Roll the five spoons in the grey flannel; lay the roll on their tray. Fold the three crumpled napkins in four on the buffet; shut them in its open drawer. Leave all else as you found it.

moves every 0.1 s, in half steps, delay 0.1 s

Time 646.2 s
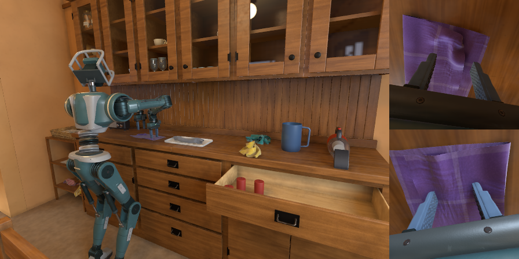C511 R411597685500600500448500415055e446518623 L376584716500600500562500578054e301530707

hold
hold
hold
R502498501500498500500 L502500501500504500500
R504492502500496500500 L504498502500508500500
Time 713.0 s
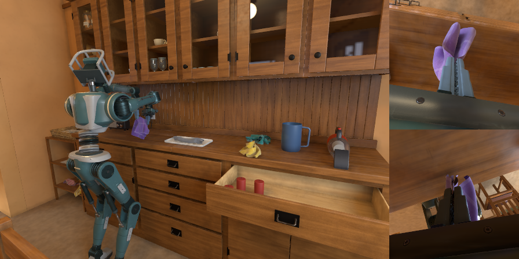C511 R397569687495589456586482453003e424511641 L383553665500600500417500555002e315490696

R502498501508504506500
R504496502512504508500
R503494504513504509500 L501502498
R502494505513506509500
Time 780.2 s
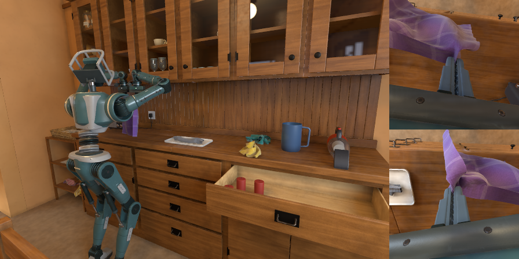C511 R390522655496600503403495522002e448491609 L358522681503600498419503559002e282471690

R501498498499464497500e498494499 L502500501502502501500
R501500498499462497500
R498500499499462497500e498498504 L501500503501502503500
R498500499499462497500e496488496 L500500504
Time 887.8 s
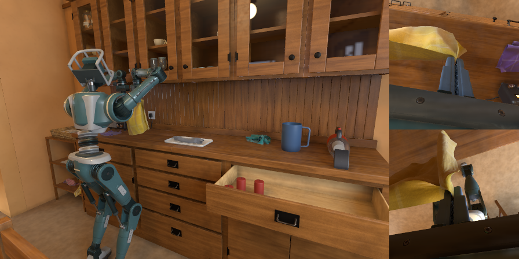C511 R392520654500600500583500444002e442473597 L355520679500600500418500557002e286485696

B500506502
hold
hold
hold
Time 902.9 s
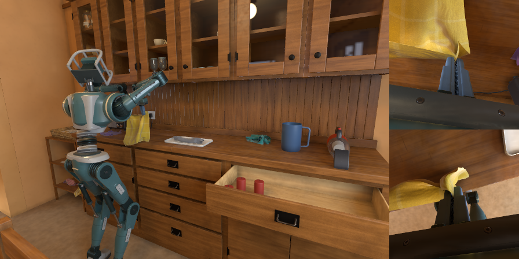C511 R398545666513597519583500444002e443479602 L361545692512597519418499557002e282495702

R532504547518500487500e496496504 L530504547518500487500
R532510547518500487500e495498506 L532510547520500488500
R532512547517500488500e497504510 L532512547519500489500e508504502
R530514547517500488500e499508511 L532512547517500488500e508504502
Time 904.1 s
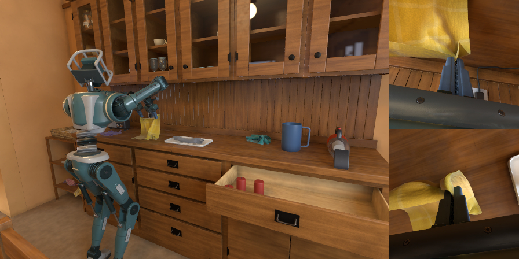C511 R417557694527588540583500444002e442487611 L380558719526588540417499556002e290503704

R520534528486500511500 L520532528487500509500
R518534527486500511500 L520534528487500509500
R518532527486500511500 L518534527487500509500
R518532527486500511500 L518532527484500510500
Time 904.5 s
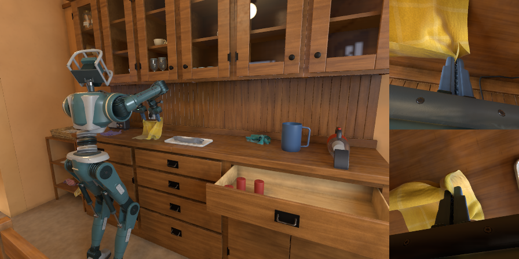C511 R422565700521593530583500444002e441493617 L384565725520593530417500556002e297507704

R517530524483500512500 L517530524483500512500
R514528521480500512500 L514528521482500513500
R512526520480500512500 L512528520482500513500
R511524519484500510500 L511526519483500512500
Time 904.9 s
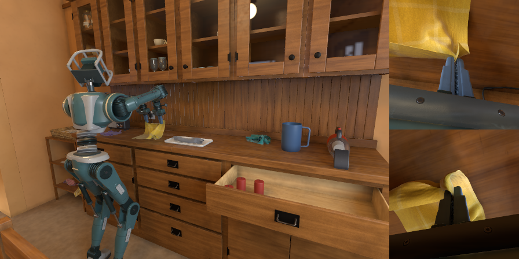C511 R425571705512598517583500444002e439501623 L387572730511598517418499557002e307513703

R508518515489500508500 L509518513487500507500
R504512509493500505500 L505510507493498505500
R503506504 L503504504
hold
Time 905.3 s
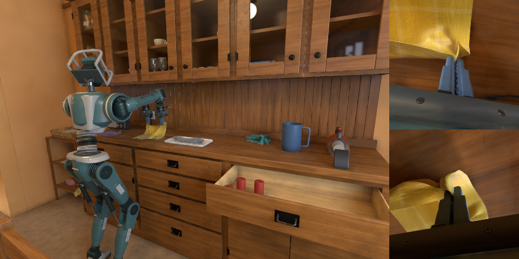C511 R427575707506599509582500443002e435506629 L389575733506599509417499556002e316516700

R500500500 L499500502500500500500
hold
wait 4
R502498501
hold
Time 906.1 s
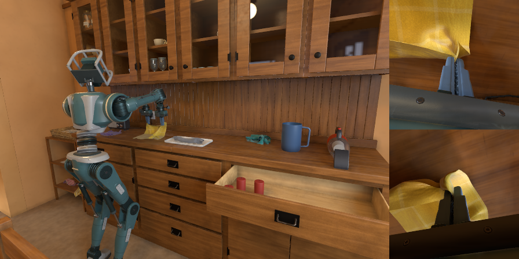C511 R427575707507599509582500443002e435507629 L389575733506599509417499556002e316517700

hold
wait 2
R500502496499498502500 L498500495
R498502490 L497500487497498501500e493494501
R495502479496496503500 L494500477496496503500e490490502
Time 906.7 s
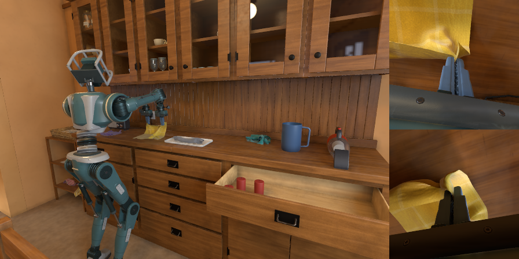C511 R427575707506599509583500444002e435507629 L389575733506599509417499556002e316517700

R494502472495496502500 L492500467496496503500e487492504
R491504469494494504500 L488502461494496504500e484494505
R490504466494494504500 L488502458492494503500
R491504464494492504500 L488502456494492504500
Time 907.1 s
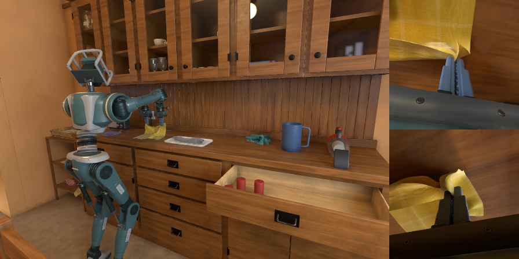C511 R425576702504600506584500446002e438506626 L387575726504600506416500554002e313515701

R491506464494492504500 L488502456494494504500
R490510466496494504500 L488506456495494502500
R492514467496494503500 L488510458496492503500
R492516467497492501500 L488510458497492501500
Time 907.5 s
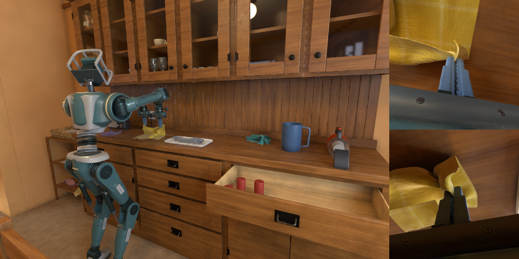C511 R423577694501600502587500451002e442505622 L384576717502600502413500550002e310515702

R492516467497492501500 L487510460497492501500
R491516469496492503500e510496485 L487510460497492501500
R493516470497492501500 L487510460496494503500e490494502
R492518471497494501500 L488512465497494501500
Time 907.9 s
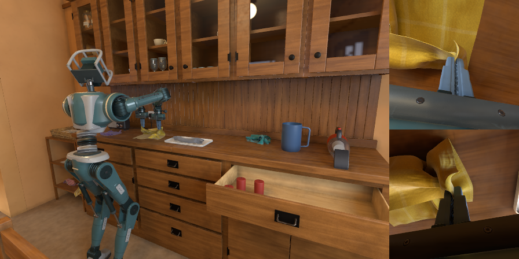C511 R421581687500600500590500456002e445505618 L382578708501600501410500544002e307515703

R491520473500496500500 L489512468
R492524476500496500500 L489516468500496500500
R492522476500496500500 L490514470499496502500
R492522476500496500500 L490514470499496502500
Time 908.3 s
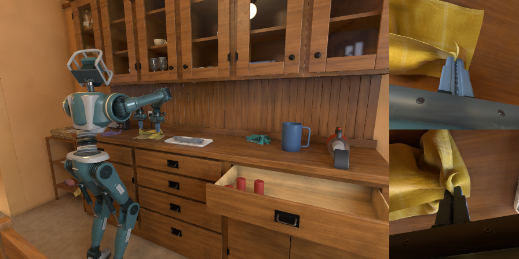C511 R420585681500600500591500459002e447506616 L379581700500600500409500541002e305515704

R494520477500496500500 L491512473500496500500
R496516482 L493510479500496500500
R496510489500498500500 L496506487
hold
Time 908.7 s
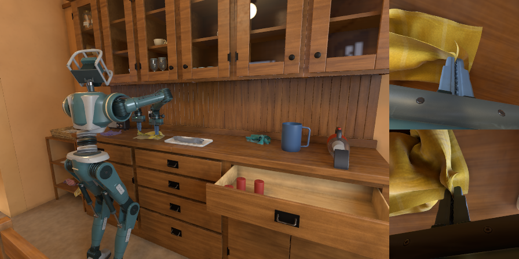C511 R418589677500600500592500461002e449507613 L377584695500600500408500539002e304516704

L499500497
R500500500
L500500500
hold
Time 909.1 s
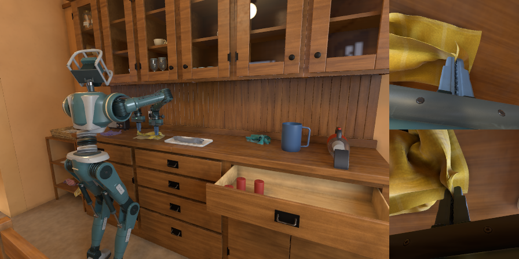C511 R418590676500600500592500462002e449507613 L377584694500600500408500539002e304516704

hold
R501504498501500503500 L501502498
R502508496502500505500 L502504496
R503514495503500508500 L505508494
R503518495504500509500 L506510492501498498500
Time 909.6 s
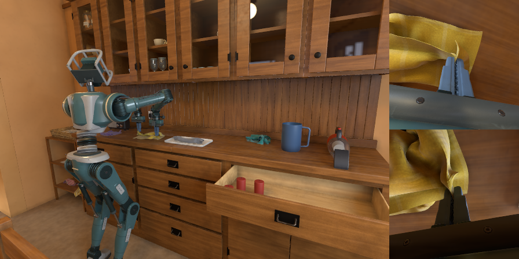C511 R418591676497600501592503462002e450508612 L377585693500600500408500539002e304516704

R503522495504500509500 L507512490
R501520494504500509500 L507512490
R503516495503500508500 L505510494
R502512496502498505500 L503506495
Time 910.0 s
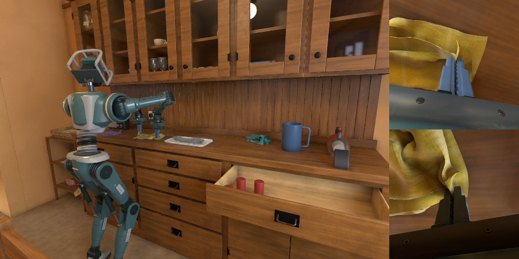C511 R419595674491599504592510462002e452511609 L379587691500600500407500538002e306517704

R501506498
R500502500502500501500
R500500500
hold
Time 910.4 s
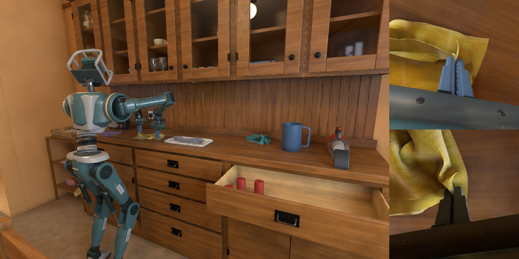C511 R419596674489599505592512462002e453513608 L379588691500600500407500538002e306518704

hold
R500500500
R500502500
hold
R500504500
R500504500
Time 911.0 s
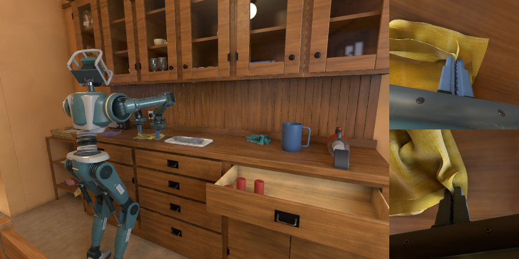C511 R419597674489599505592512462002e453513608 L379588691500600500407500538002e306518704

R500504500
R500504500
R498506499
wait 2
R502506496 L504500497
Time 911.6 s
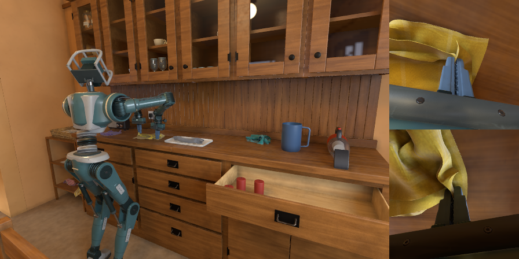C511 R419597674489599505592512462002e453513608 L379587691500600500407500538002e306518704

R505506494 L507500495
R510506489 L509500491
R511506488 L510500489
R511506488 L512500490
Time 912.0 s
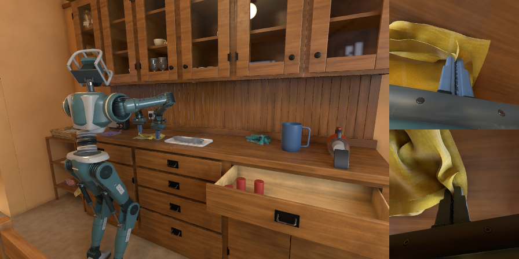C511 R420597673489599505592512462002e454513607 L380587689500600500407500538002e307518703

R512506486 L512500490
R513506487 L512500490
R513506487 L510500489
R511506488 L510502489
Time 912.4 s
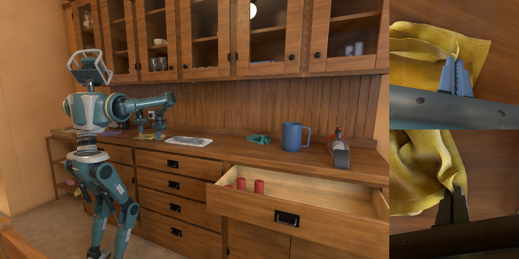C511 R422597670489599505592512462002e455513604 L382587687500600500407500538002e310518702

R511506488 L510502489
R512506486 L512500490
R513504487 L512500490
R513504487 L510500489
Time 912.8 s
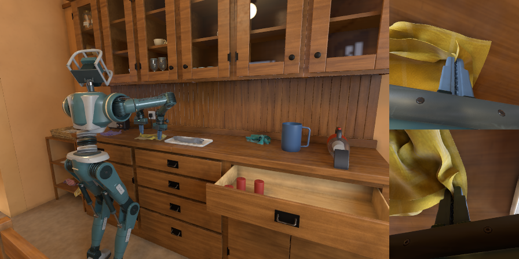C511 R424597668489599505592512462002e456513601 L385588685500600500407500538002e312519702

R511506488 L510500489e512490495
R510504489 L509500491e512490495
R510504489 L508500493e508502497
Le503502499
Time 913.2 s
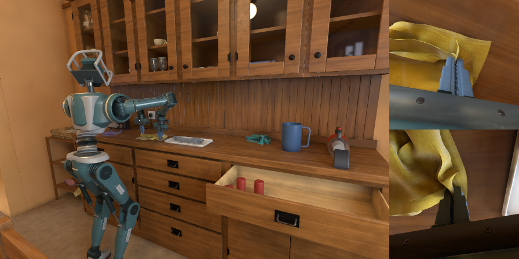C511 R426597666489599505592512462002e457513599 L387588683500600500407500538002e315517700

hold
hold
hold
hold
R498504499499500502510
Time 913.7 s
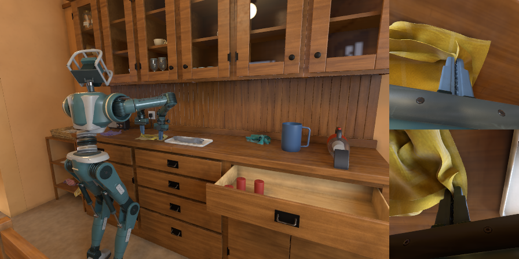C511 R427597666489599505592512462002e457513598 L387588682500600500407500538002e315518700

R496504500499500502511
R496504500
R496506500498500499505
R495506502
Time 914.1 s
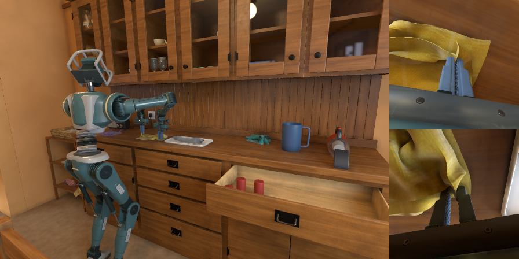C511 R426597666488599505592513462017e457513598 L387588682500600500407500538002e315518700

R495506502500500500500
hold
R496504500
hold
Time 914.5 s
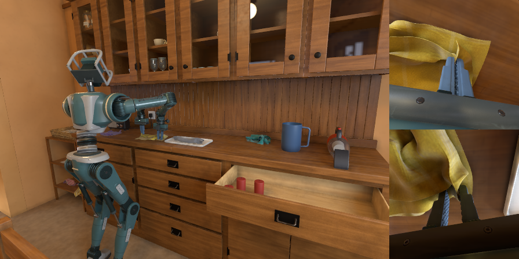C511 R425597666489599505592512462018e457513599 L387588682500600500407500538002e315518700

hold
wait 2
L496500498
L489502495
L481502493500498500500
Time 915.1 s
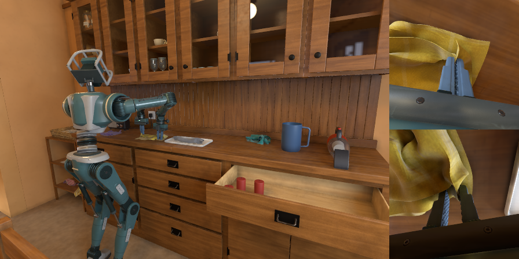C511 R425597666489599505592512462018e457513599 L386588682500600500407500538002e315518700

L478504491
L476504490500496500500
L476504490499496502500
L476504490
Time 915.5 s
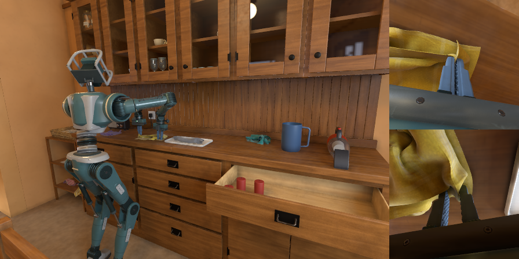C511 R425597666489599505592512462018e457513599 L381588680501600500407500536002e311518702

L480506490499498502500
L493510492
L505516494
L512516495
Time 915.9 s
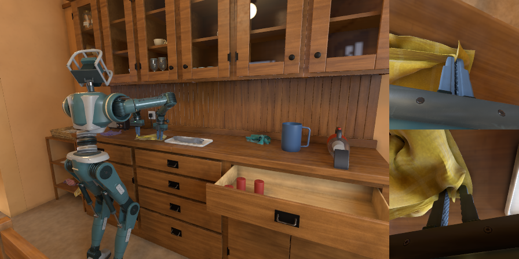C511 R425597666489599505592512462018e457513599 L378590678500600500406500535002e309518703

L513516496
L514514498
L513514497
L513514496
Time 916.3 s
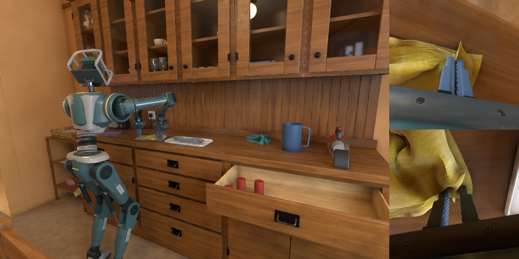C511 R425597666489599505592512462018e457513599 L381593677499600500406500535002e312520702

L513514496
L511514496
L508512497
L505508498
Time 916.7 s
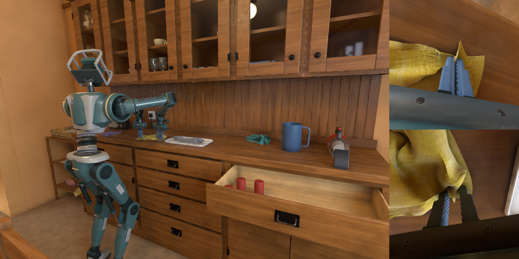C511 R425597666489599505592512462018e457513599 L384595676499600500406500535002e315522701

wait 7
L500504500
L499504502
L496504503
L495502502
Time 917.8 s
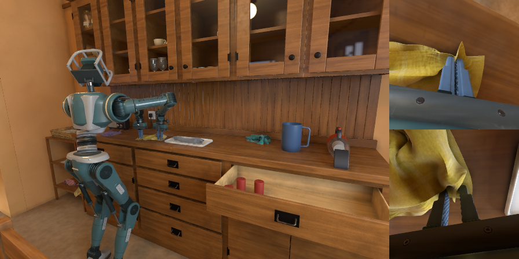C511 R425597666489599505592512462018e457513599 L384595676500600500406500535002e316522700

L492502503
L489504504
L487504504
L486504506500500500500
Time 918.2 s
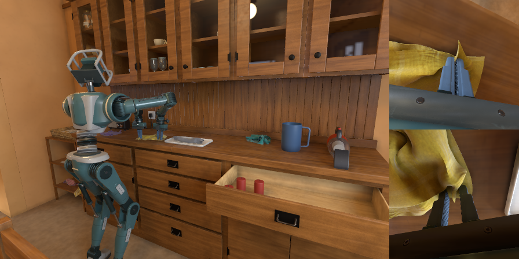C511 R425597666489599505592512462018e457513599 L382595676500600500406500535002e314522701

L485504508
L485504508
L483504507
L483504507
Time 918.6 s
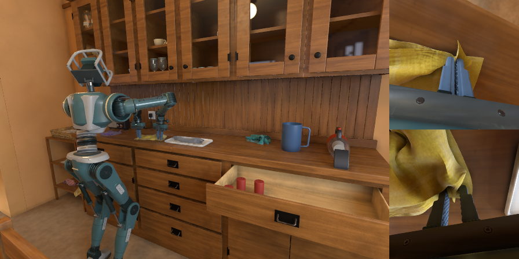C511 R425597666489599505592512462018e457513599 L379595678500600500406500535002e311522702

L484504505
L484504505
L484504505
L486504506
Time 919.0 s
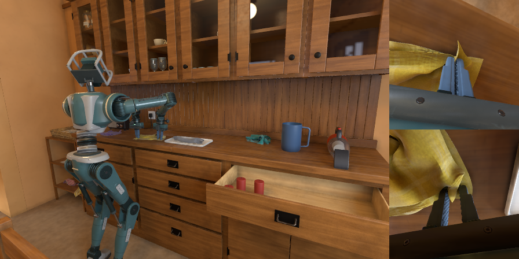C511 R425597666489599505592512462018e457513599 L376595679500600500406500535002e308522703

L488504505
L491504504
L491504504
hold
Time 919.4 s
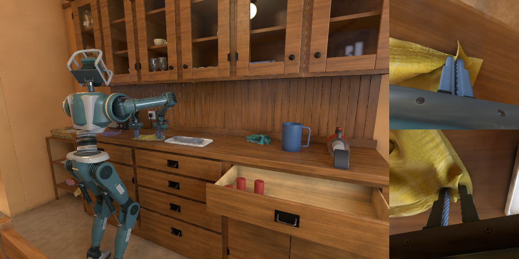C511 R425597666489599505592512462018e457513599 L374595680500600500406500535002e306522704

L495504502
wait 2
L499500502
L500498500499500502510
L501498498
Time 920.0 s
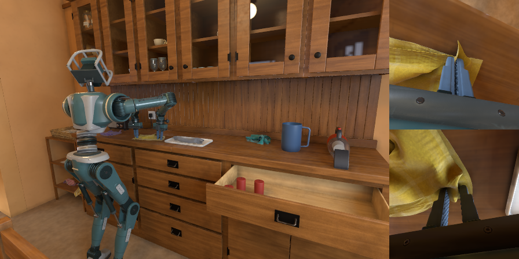C511 R425597666489599505592512462018e457513599 L374595680500600500406500535002e305522704

L500498500500500500513
L496498503
L494498504500500500508
L491500504
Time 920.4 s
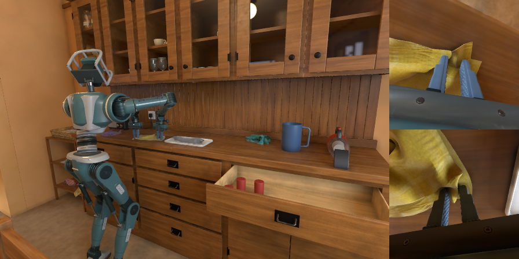C511 R425597666489599505592512462017e457513599 L374595680500600500406500535020e305521704

L491502504500500500508
L491504504
L492504503500500500508
L492502503
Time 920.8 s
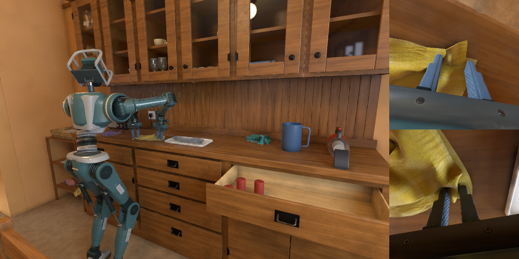C511 R425597666489599505592512462018e457513599 L372595681500600500406500535036e303521704

L492502503502500501508
L491502504
L491502504500500500504
L491500504
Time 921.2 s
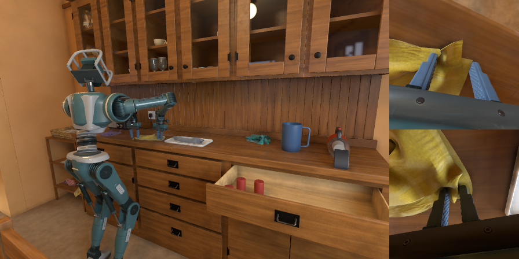C511 R425597666489599505592512462017e457513599 L370595681500600500406500535052e301521705

L492500503
L495500502
L496500503
L496492503
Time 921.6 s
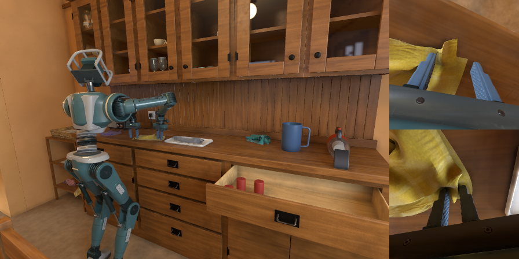C511 R425597666489599505592512462018e457513599 L368595682500600500406500535056e299521705

L496484503
L500476504
L504472506
L504472509
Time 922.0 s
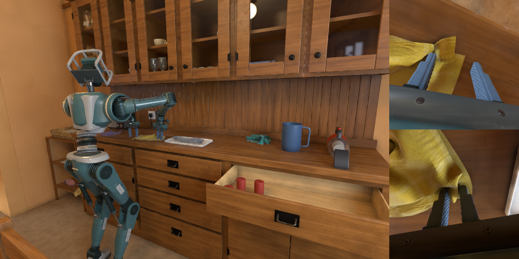C511 R425597666489599505592512462018e457513599 L368592682500600500406500535056e298520705

L506476510
L505486507
hold
hold
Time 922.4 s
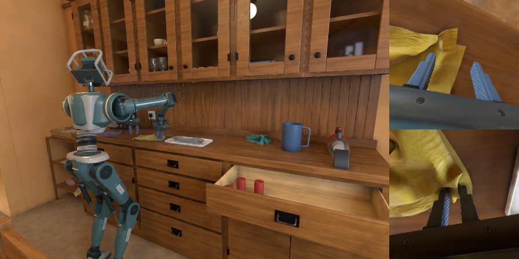C511 R425597666489599505592512462018e457513599 L369587684500600500406500535056e298518705

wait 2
L500502496500500500474
L502504487500498500500
L505506478500496500500e513494497
L505506471500496500500
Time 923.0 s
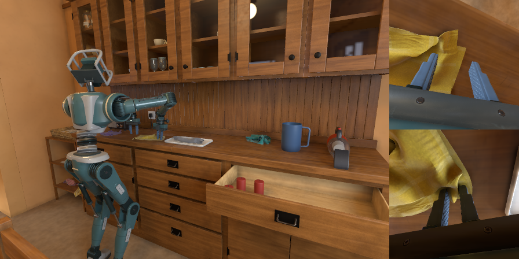C511 R425597666489599505592512462018e457513599 L369588683500600500406500534046e298518705

L506506470500496500500
L507508468500496500500
L505510471500496500500
L504512479500496500500
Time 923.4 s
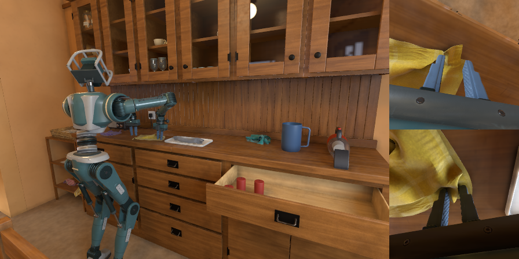C511 R425597666489599505592512462018e457513599 L370589676500600500405500532030e302517704

L502516487
L500520496
L500522500
L501522503
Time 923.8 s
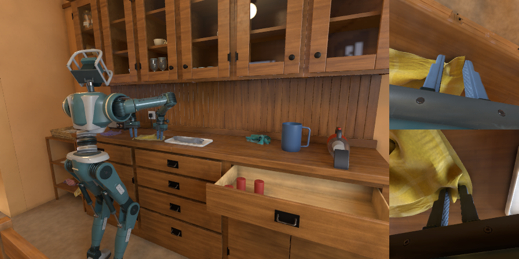C511 R425597666489599505592512462017e457513599 L370592673500600500405500530030e304519704

L502520501
L500514500
L500508500
hold
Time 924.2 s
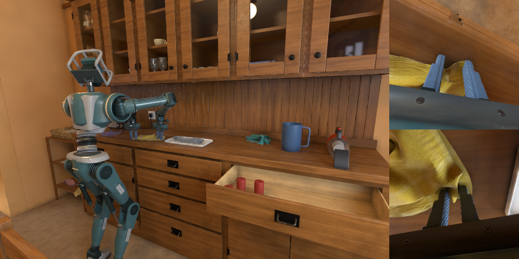C511 R425597666489599505592512462018e457513599 L370596673500600500405500530030e305522704

hold
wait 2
L502502501
hold
L500504500
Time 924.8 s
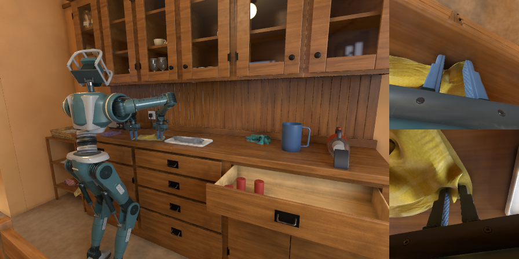C511 R425597666489599505592512462018e457513599 L370597673500600500405500530030e305522704

L500504500500500500494
L500504500
hold
L500504500
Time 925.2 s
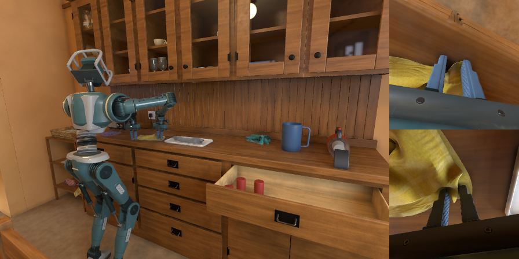C511 R425597666489599505592512462018e457513599 L370597673500600501405500530024e305522704

L500504500499500502494
hold
hold
hold
L502504501498500499494
